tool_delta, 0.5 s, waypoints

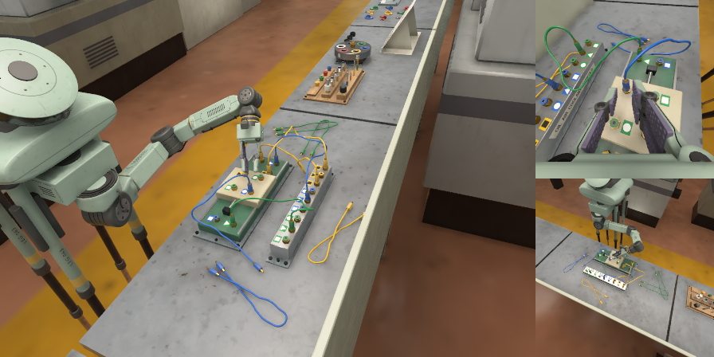R -128 741 979, -5 65 -75, -99 8 13, 24. Base. Camera 893, -6 63 77, 100 9 0

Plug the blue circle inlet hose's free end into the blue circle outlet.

R568491410520482525500 B498500500
